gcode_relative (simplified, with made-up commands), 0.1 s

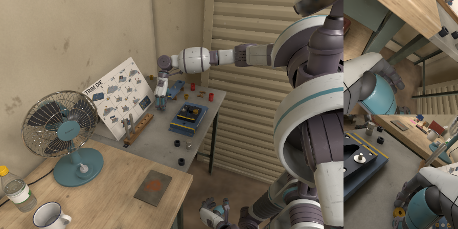R 631 -436 883, 1 2 -100, 5 100 2, 20, tips 21 36 153, 34 76 155, 9 77 155. L 221 25 778, -20 -90 -39, -87 -2 49, 40, tips 21 -27 153, 30 -88 155, 6 -88 154. Base. Camera 211 596 1695, 26 -74 -62, -95 -31 -4

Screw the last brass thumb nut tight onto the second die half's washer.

T1 G91 G1 X-0.1 Y-0.1 Z4.1 A0.0 B0.0 C0.0 S3.8
T1 M100 (thumb) -0.1 2.1 -0.1
T1 M100 (index) -0.2 -2.1 -0.2
T1 M100 (middle) 0.0 -2.2 -0.2
